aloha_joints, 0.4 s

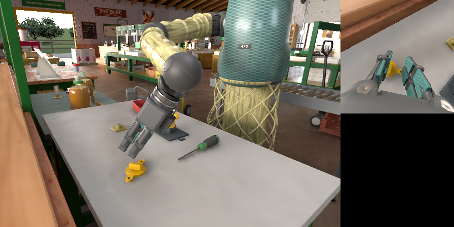R joints 81 12 86 55 -122 -98 121, 973 -114 74, 12 -53 -84, -97 -23 1, 35. Torso joints 701. Camera 1374 209 331, -84 -45 -32, -48 88 2
[1.420, 0.209, 1.505, 0.966, -2.127, -1.718, 2.107, 0.31, 0.701]

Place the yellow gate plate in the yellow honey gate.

[1.420, 0.187, 1.499, 0.923, -2.129, -1.703, 2.097, 0.31, 0.701]
